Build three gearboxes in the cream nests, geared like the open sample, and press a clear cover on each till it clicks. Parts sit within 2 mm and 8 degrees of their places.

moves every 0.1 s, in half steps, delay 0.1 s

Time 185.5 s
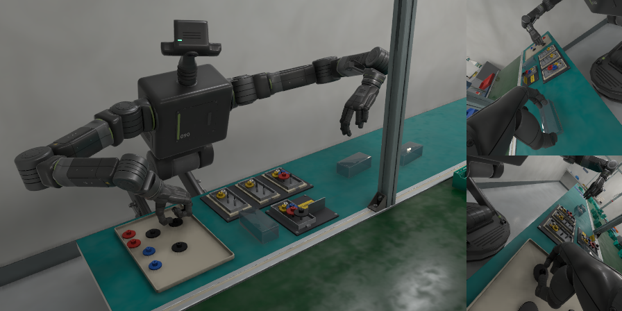C524 R452652495500600500579500562007t518531606i518562608m507543574r490540566l479539560e364610506 L588623574499600500573501568059t515490625i524416625m506416625r490460566l479461560e580597655

hold
hold
Rt500505500i501495500
hold
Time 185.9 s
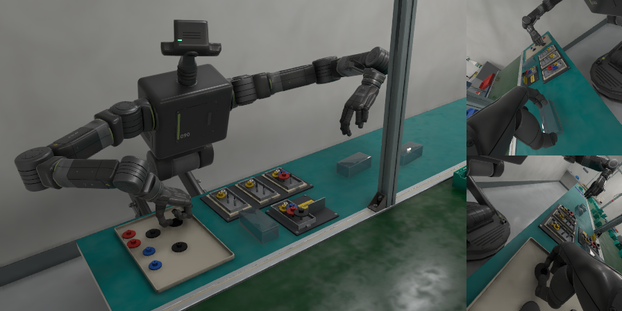C524 R452653495500600500579500562007t518531606i518562607m507543574r490540566l479539560e364611506 L588623574499600500573501568059t515490625i524416625m506416625r490460566l479461560e580597655

hold
Ri500495500
Rt500498499i500499499
Rt500501498i500497498m500500499r500500498l500501498
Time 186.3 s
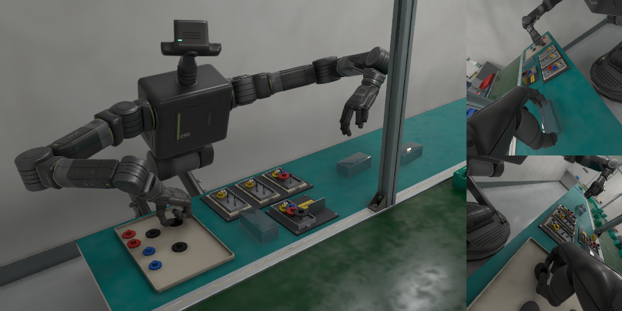C524 R452653495500600500579500562000t518535607i518557608m507543574r490540566l479539560e364611506 L588623574499600500573501568059t515490625i524416625m506416625r490460566l479461560e580597655

Rt501503497i501497497m500500497r500500497l501500497
Rt500504498i500497499
R499496502t500504499i500496499m500500497r500500497l501500497
R499490502i501496499m500500497r500500497
